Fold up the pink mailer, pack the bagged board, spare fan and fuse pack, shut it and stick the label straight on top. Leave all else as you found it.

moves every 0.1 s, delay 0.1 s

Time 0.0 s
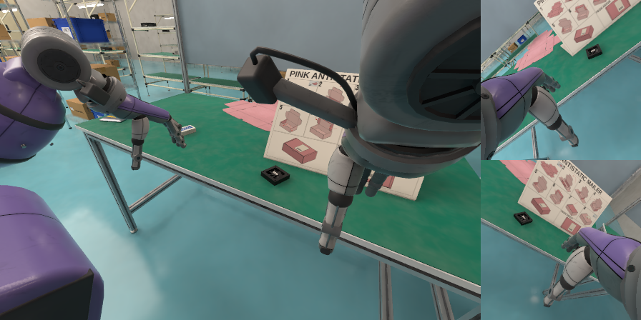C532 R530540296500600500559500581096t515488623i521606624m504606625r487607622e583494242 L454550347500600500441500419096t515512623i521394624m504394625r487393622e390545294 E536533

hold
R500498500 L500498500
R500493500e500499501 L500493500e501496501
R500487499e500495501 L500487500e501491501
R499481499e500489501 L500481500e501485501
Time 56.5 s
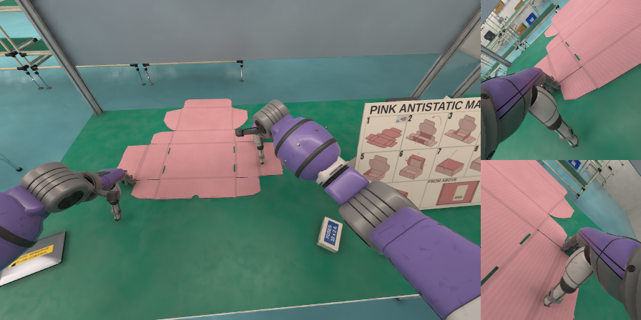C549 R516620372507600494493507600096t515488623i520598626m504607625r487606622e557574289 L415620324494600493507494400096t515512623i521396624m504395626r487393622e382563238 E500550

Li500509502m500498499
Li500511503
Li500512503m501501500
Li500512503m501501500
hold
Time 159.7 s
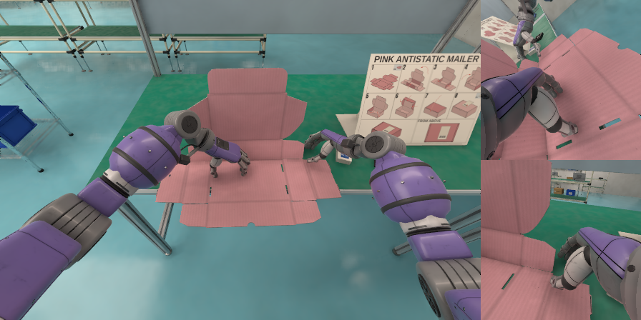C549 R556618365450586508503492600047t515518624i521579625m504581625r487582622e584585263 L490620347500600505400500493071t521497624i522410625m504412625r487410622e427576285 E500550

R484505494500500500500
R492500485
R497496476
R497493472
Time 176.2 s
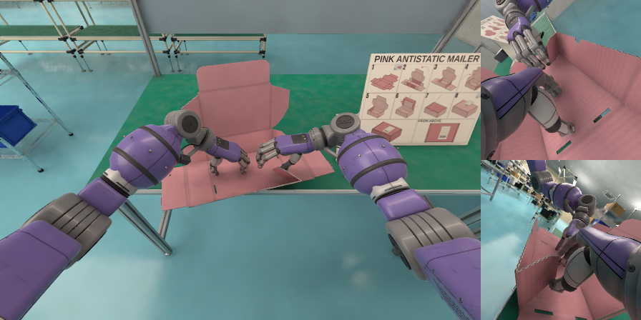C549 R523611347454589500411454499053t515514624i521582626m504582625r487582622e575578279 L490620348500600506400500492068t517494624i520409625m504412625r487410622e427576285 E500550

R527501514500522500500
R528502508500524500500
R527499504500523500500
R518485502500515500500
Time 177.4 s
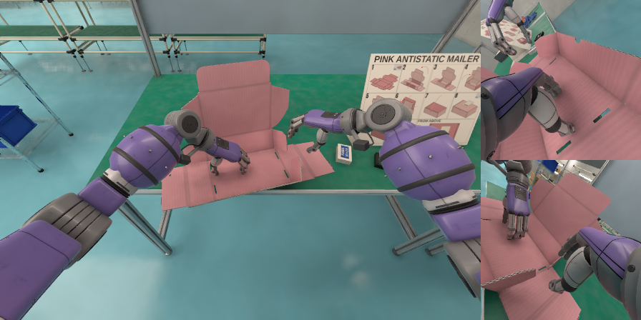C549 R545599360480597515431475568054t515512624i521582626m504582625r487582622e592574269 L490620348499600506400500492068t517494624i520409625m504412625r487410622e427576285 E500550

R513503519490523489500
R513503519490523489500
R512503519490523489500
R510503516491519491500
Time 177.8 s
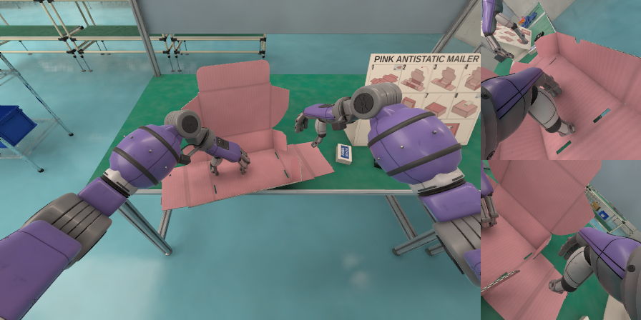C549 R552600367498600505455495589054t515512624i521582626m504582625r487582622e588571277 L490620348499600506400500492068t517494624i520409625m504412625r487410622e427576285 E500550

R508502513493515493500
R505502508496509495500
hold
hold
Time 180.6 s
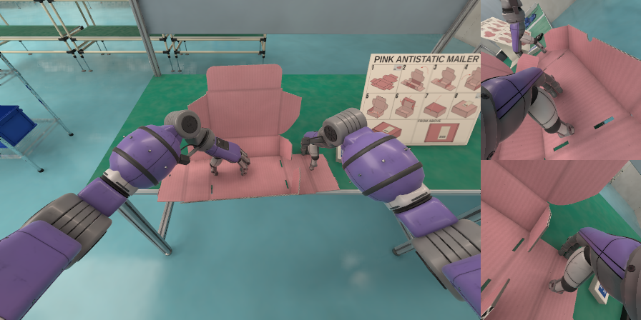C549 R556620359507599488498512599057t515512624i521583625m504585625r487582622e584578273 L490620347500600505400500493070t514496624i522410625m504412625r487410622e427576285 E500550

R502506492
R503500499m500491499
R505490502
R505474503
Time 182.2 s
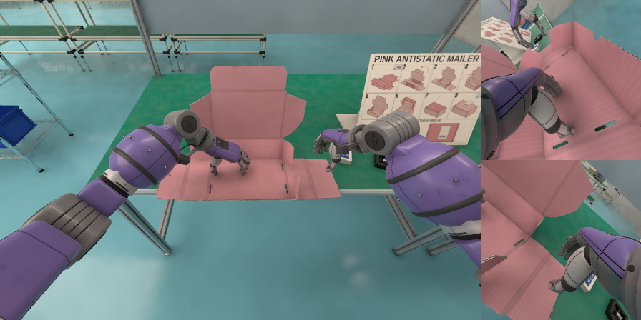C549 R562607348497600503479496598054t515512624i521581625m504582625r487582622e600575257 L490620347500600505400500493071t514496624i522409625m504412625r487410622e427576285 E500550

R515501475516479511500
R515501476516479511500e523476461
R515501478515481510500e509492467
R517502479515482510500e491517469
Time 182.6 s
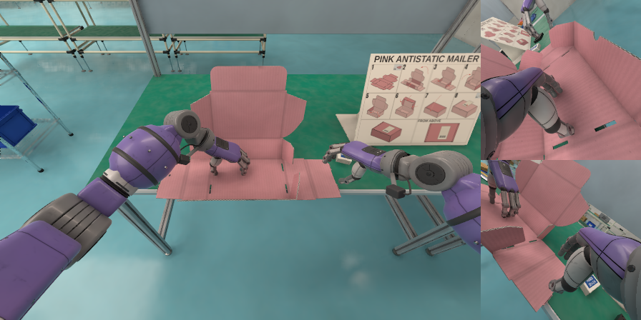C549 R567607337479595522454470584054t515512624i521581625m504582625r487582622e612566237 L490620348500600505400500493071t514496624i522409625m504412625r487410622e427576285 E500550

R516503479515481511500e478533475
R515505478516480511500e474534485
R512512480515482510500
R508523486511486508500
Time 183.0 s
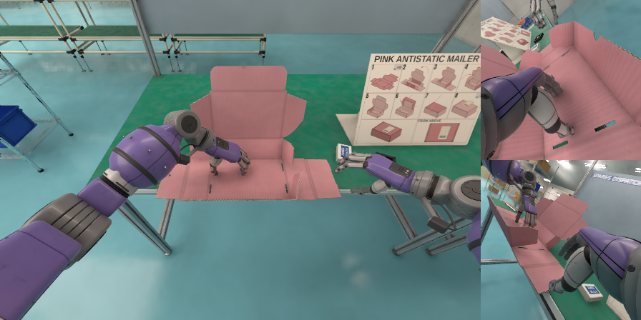C549 R573607328458584534441446560054t515512624i521581625m504582625r487582622e606575227 L490620347500600505400500493071t514496624i522409625m504412625r487410622e427576285 E500550

R502531494506491505500
R495534502
R489529509
R482518514
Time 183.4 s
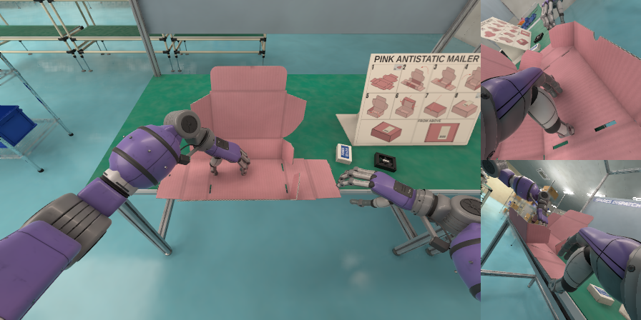C549 R574617325447576537438435545054t515512624i521581625m504582625r487582622e599583230 L490620347500600505400500493071t514496624i522409625m504412625r487410622e427576285 E500550

R480507516
R482502514
R487491510500499500500
R493475505500498499500
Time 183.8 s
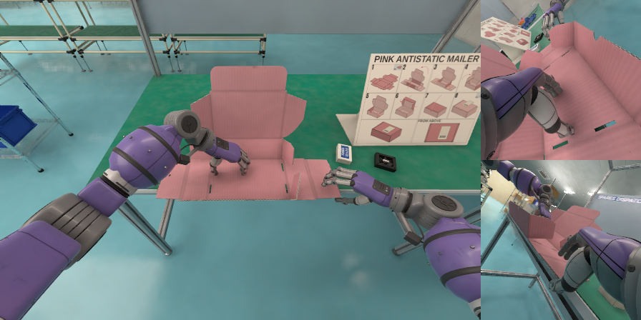C549 R567621330447577537438436545054t515512624i521581625m504582625r487582622e595586235 L490620347500600505400500493071t514496624i522409625m504412625r487410622e427576285 E500550

R495463506500495499500e516485504
R491460510499491498500
R484462515498487498500
R478466517498485497500t500501501
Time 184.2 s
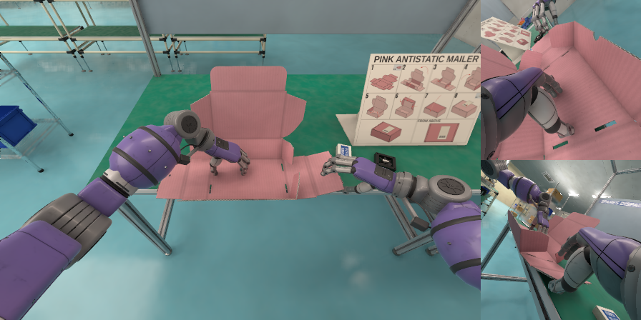C549 R564608333446578533434437540055t515511624i521581625m504582625r487582622e599582238 L490620348500600506400500493071t514496624i522409625m504412625r487410622e427576285 E500550

R474468518498484497500
R471472519499483497500
R468476518499483497500t500503500
R465479517499482496500t500504500
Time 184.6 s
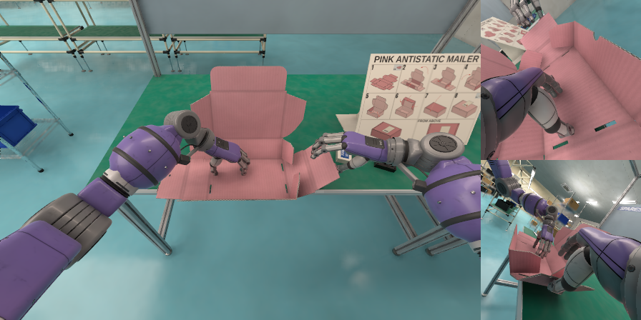C549 R554595338444581519424441526057t515510625i521581625m504582625r487582622e599576255 L490620348500600505400500493071t514496624i522409625m504412625r487410622e427576285 E500550

R461483513499483496500
R459488508499485496500
R457493503499490496500t500503499
R455497500500495495500
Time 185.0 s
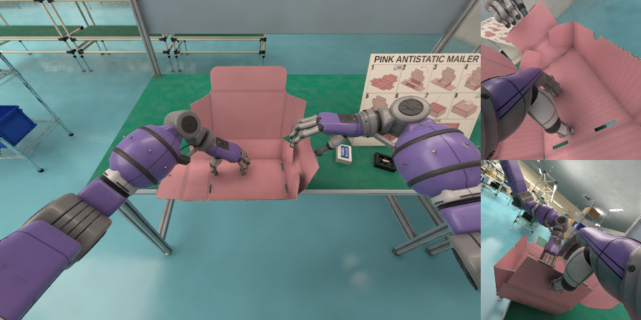C549 R539588343446584504416446507055t515511625i521581625m504582625r487582622e592573272 L490620348500600505400500493071t514496624i522409625m504412625r487410622e427576285 E500550

R463502499
R473506500500500499500
R483510501
R486512501t500502500e496503500
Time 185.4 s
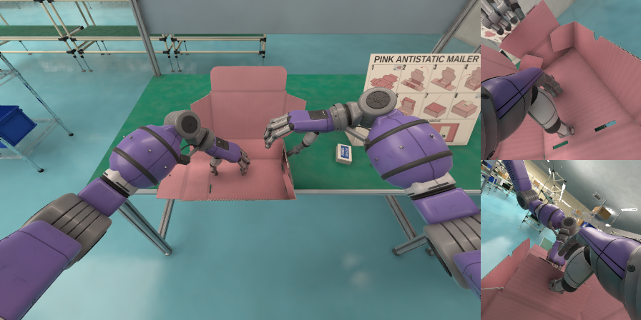C549 R524588342450586502414450503054t515512624i521581625m504582625r487582622e586574275 L490620348500600505400500493071t514496624i522409625m504412625r487410622e427576285 E500550

R490511501500500500500e498502500
hold
R509501502t500499501
R529495502
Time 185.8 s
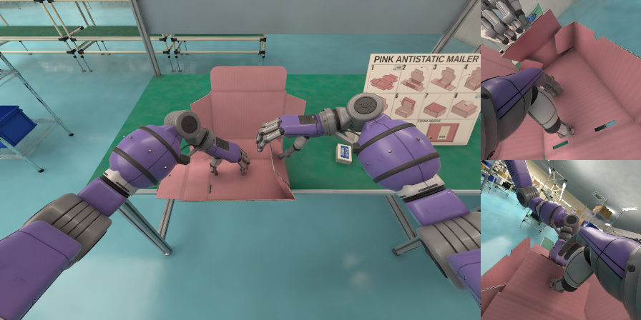C549 R520591342450587502413450504052t515514624i521581625m504582625r487582622e585575276 L490620348500600505400500493071t514496624i522409625m504412625r487410622e427576285 E500550

R545495502t501498501
R551499502
R547501502
R543497502
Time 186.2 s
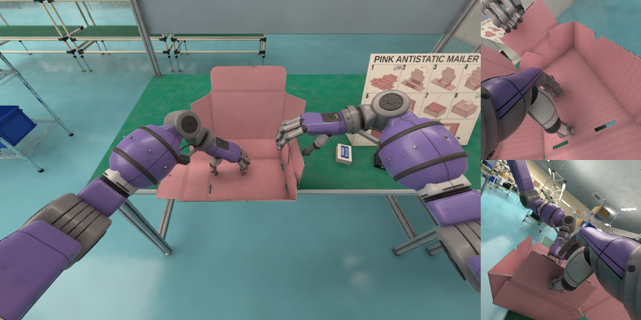C549 R535589342450586502414450504055t515512625i521581625m504582625r487582622e591572273 L490620348500600505400500493071t514496624i522409625m504412625r487410622e427576285 E500550

R531483502
R518466502t500500499
R507465502
R502481502
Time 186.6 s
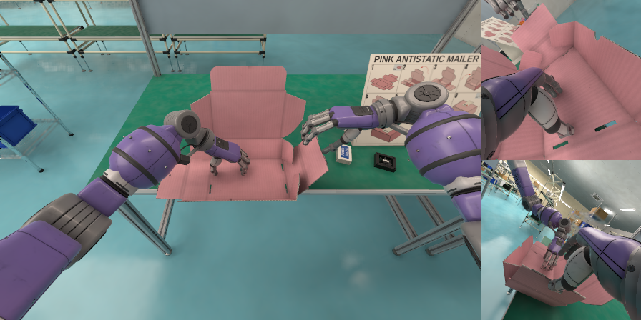C549 R548582342449586502414449504054t515512625i521581625m504582625r487582622e596567273 L490620348500600505400500493071t514496624i522410625m504412625r487410622e427576285 E500550

R500496502
hold
hold
R494503497498507497500t500495500i500506500m500505500r500505500
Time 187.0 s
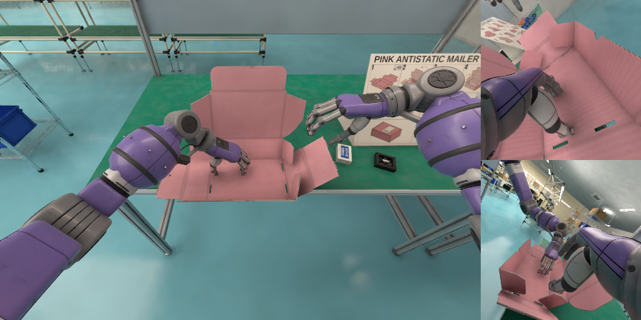C549 R549577342450586502414450504055t515512624i521581625m504582625r487582622e596565274 L490620348500600505400500493071t514496624i522409625m504412625r487410622e427576285 E500550

R487506493496515493500t500489500i500511500m500511500r500511500e516504476
R483507488494522490500t500485500i500516500m500516500r500515500
R480508486494526489500t500483500i500517500m500517500r500517500
R478509486493527488500t500486499i500513499m500514500r500511500
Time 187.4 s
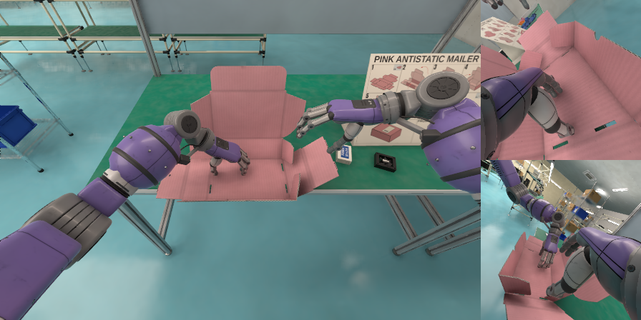C549 R544579338461592507412460527081t515499624i521596625m504595626r487595622e601566266 L490620348500600505400500493071t514496624i522410625m504412625r487410622e427576285 E500550

R477509486494526489500r500508499
R477508486494527489500
R477508486494526489500r500503500
R477510487493527489500
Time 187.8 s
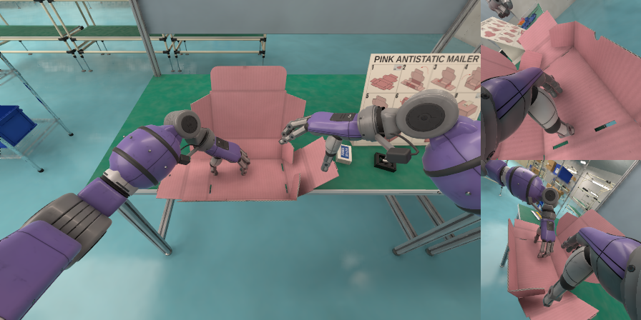C549 R536583332480597510424478561096t515488623i521606624m504606626r487606621e608564259 L490620348500600505400500493071t514496624i522409625m504412625r487410622e427576285 E500550

R477512489493528489500
R479514493493527489500
R479517495493527489500
R479521496492528489500
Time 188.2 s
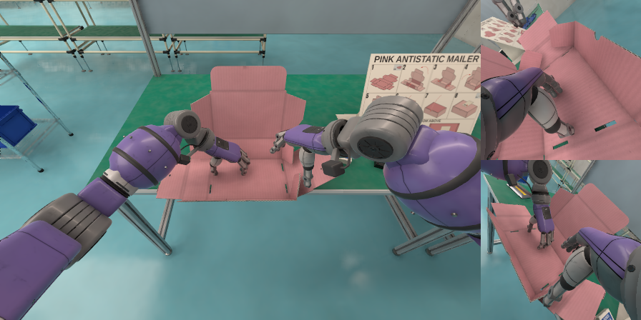C549 R528588327498600504450496587096t515488623i521606624m504606626r487607622e601568265 L490620348500600505400500493071t514496624i522409625m504412625r487410622e427576285 E500550

R480522496493527490500
R483520498494523491500
R486516498494518493500
R492510500496510495500
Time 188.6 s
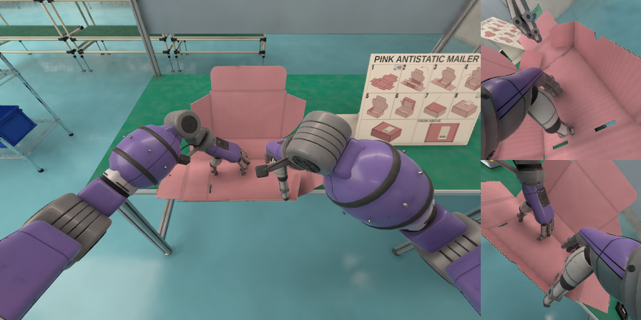C549 R521596325511599494484508598096t515488623i521606624m504606626r487607622e584576275 L490620348500600505400500493071t514496624i522409625m504412625r487410622e427576285 E500550

R497507501
R500514502
R500525501500500500500
R500532501
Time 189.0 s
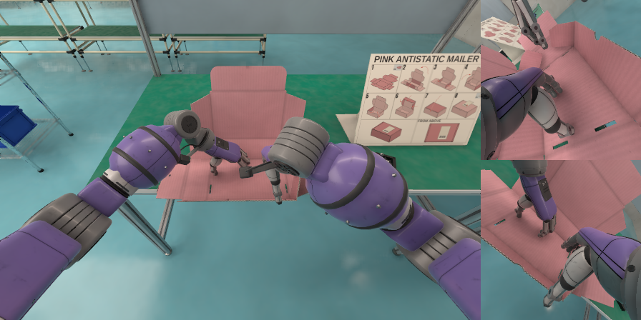C549 R519600324513599491490511599096t515488623i521606624m504606626r487607622e579578277 L490620348500600505400500493071t514496624i522409625m504412625r487410622e427576285 E500550

R500533501
R500534501
R500531502
R500521506
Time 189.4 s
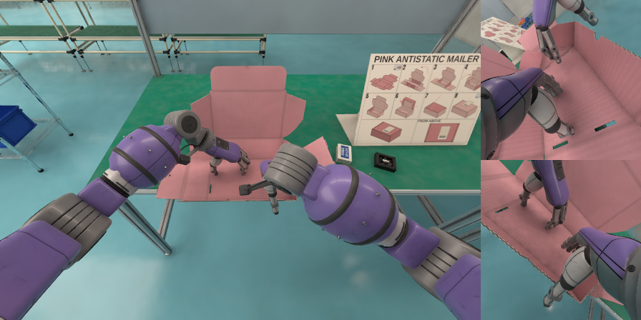C549 R519613324513599491490511599096t515488623i521606624m504606626r487607622e580582271 L490620348500600505400500493071t514496624i522409625m504412625r487410622e427576285 E500550

R500510511
R499502514
R500503514
R500503514t500502501
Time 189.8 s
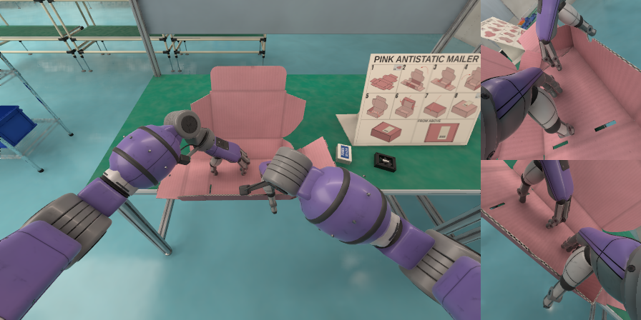C549 R519617328513599491490511599096t515486622i521606624m504606626r487607622e580583271 L490620348500600505400500493071t514496624i522409625m504412625r487410622e427576285 E500550

R500503513
R500503509t500503501
hold
R500507502
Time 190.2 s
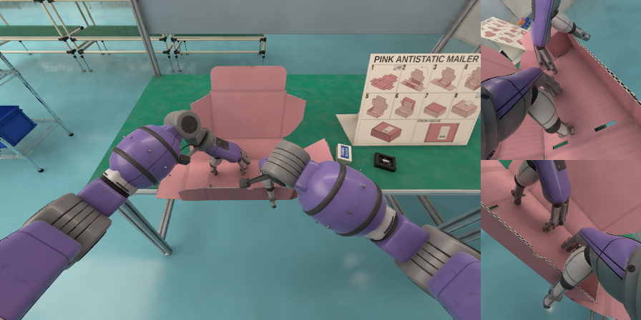C549 R519617331513599491490511599096t515487623i521606624m504606626r487607622e578582272 L490620348500600506400500493071t514496624i522409625m504412625r487410622e427576285 E500550

R500511502
R500515501t501503501
R500513502
R500513501
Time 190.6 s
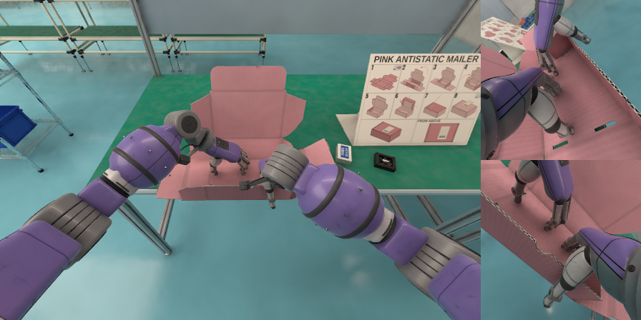C549 R519619332513599492490509599096t515488623i521606624m503605625r487607622e578583272 L490620348500600506400500493071t514496624i521409625m504411625r487410622e427576285 E500550

hold
Rm501502501
Rm502503501
hold
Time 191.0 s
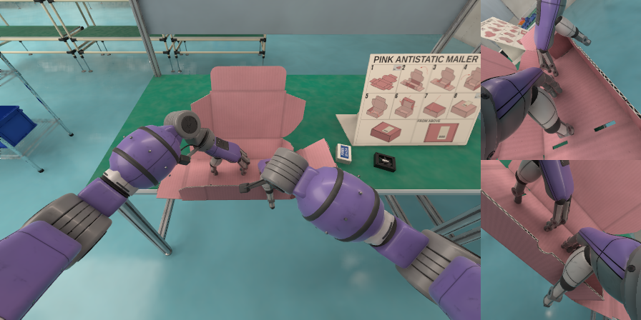C549 R519620332512599494490507599096t515488623i521605624m503605625r487607622e578583271 L490620348500600506400500493071t514496624i521409625m504411625r487410622e427576285 E500550

hold
Rm502504501
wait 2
Rm503505501
hold
Rm503506501
Rm503506500 L500502503500500500500
Rm503507500
Li500502501
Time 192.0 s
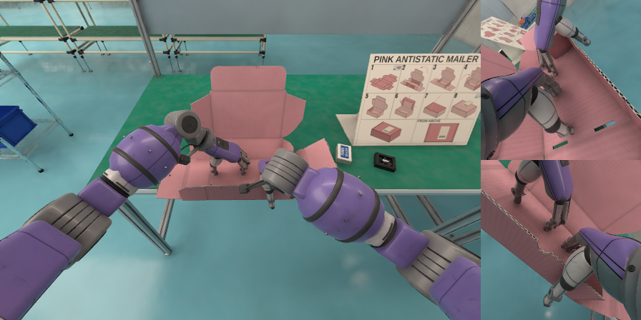C549 R519620332513599495490506599096t515488623i521605624m504605625r487607622e579583271 L490620348500600506400500493070t514495624i521410625m504411625r487410622e427576285 E500550

Rm503507500
hold
Rt500501500m503508500 L500501502
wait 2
Rm503509500
hold
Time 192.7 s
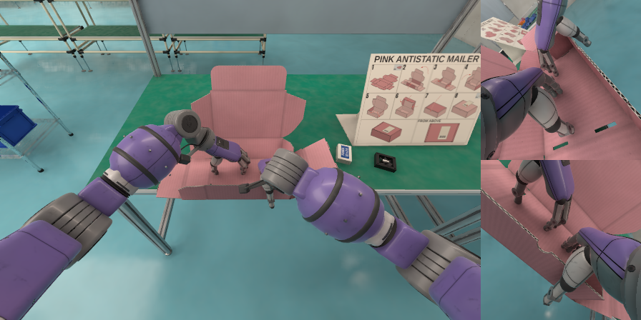C549 R519620332513599495490506599096t516489623i521605624m504605625r487607622e579583271 L490620348500600506400501493069t515495624i521411626m504411625r487410622e427576285 E500550

R501512499496499500500t499501500 Lm500499500r500499500
R501514498499499500500m503510500 Lt500502500i500499500m500498500r500498500
R501515498500500500500m503511499 Li500498500
R500515498500500500500t500501500 Lt500502500m500498500
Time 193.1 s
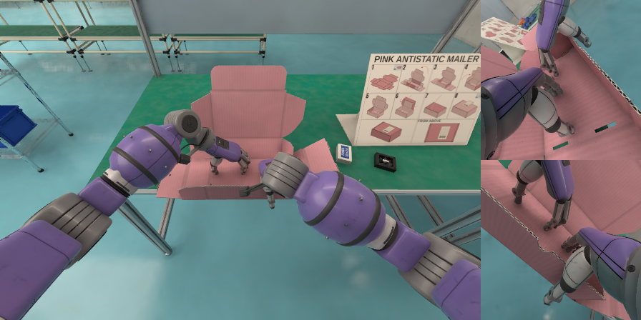C549 R519620332513599499490502599096t515490623i521605624m504605626r487607622e579584270 L490620348500600506400500493071t515496624i521411626m504410625r487409622e427576285 E500550

Rt500502500 L498501500499500500500
R501513499m503509499 L497498499
Rm502505500 L497483501499499500500
Rm502504500 L499467503499497500500
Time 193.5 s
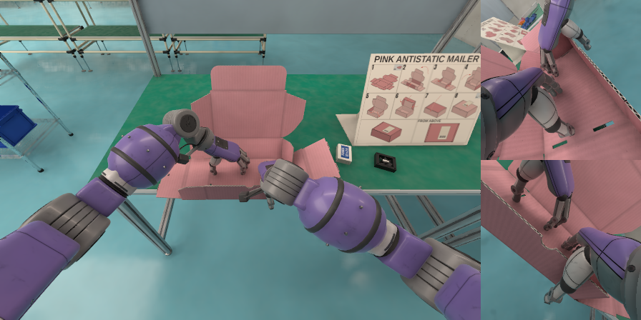C549 R519621332512599502491499600096t515492623i521606624m505611625r487607622e580585268 L489619347500600505400500493073t515497624i521409626m504409625r487409622e426576285 E500550

Rt501501500m502503500 L495464505497490497500
Rm502502500 L487475504495481493500
Rm501501500 L480487503493476491500
Rt500501501m501500501 L479494501493474490500
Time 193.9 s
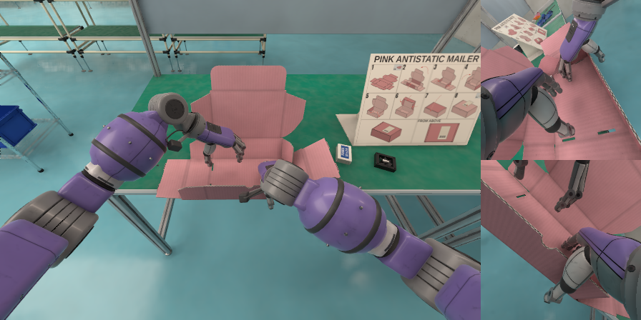C549 R519621332512599502490499600096t516492623i521606624m505611624r487607622e580585268 L486606348505600501403506474073t515497624i521409626m504409625r487409622e422574285 E500550

Rm501499501 L480498501493474491500
Rm501498502 L480499501494475491500
Rt500500499m501497502 L479499501494474491500
Rt500500499m501497502 L479500500494474491500
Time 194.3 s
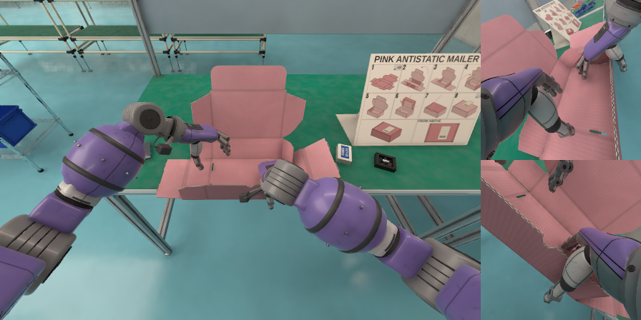C549 R519621332512599502490499600096t516493624i521606624m504610624r487607622e580585268 L478604348519598497420514441073t515497624i521409626m504409625r487409622e415578276 E500550

Ri500501500m501496502 L479499500493474490500
R501511499495500499500t500500501m501495502 L479499500493474490500
L480499500494475491500
Rm501494502 L480499499494475491500
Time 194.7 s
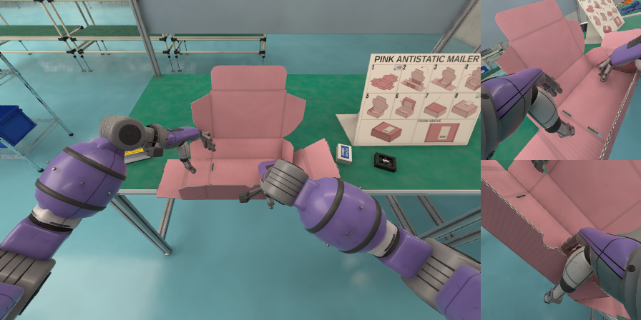C549 R519621332512599503490498600096t516491623i521605625m504610624r487607622e580585267 L470603347533594497450516415073t515497624i521409626m504409625r487409622e409581266 E500550

Rt500501500 L480499499493474491500
Rm501493502 L479500500493474491500
Ri500502499m501492502 L473505501494475491500
Rm501492503 L468510503495478492500
